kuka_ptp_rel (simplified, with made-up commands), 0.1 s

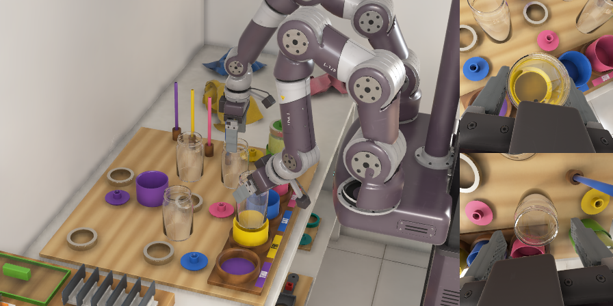R joints -4 28 29 94 -1 28 1, 450 -166 157, 1 -1 -100, 7 -100 1, 94. L joints -10 7 49 134 -19 -50 -5, 336 83 178, 54 -35 -76, -55 -84 0, 74. Torso joints 740. Base. Camera -24 1515 1211, 24 -81 -53, -96 -29 2

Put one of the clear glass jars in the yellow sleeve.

R: PTP_REL {A1 -0.06, A2 1.93, A3 0.73, A4 -1.02, A5 -0.07, A6 -1.62, A7 0.13}
L: PTP_REL {A1 0.00, A2 2.79, A3 2.23, A4 -2.83, A5 0.51, A6 -2.07, A7 -0.85}
L: GRIP(66.0)
